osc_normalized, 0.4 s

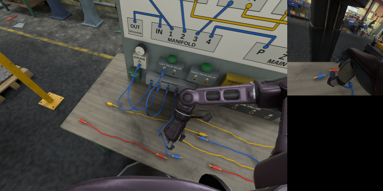R 245 -130 916, -33 -23 -92, -64 77 4, 18, tips 14 18 91, 14 61 91, 5 36 62, -8 34 55, -18 32 50. Base. Head 2 56. Camera 122 -1 1445, 56 2 -83, 3 -100 0

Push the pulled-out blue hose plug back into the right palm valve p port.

[-0.035, 0.094, -0.050, 0.005, -0.005, 0.419, 0.56, 0.000, 0.000, 0.000, 0.000, 0.000, 0.000, 0.000, 0.000, 0.000, 0.000, 0.000, 0.000, 0.000, 0.000, 0.000, 0.000, 0.000, 0.000, 0.000, 0.000]
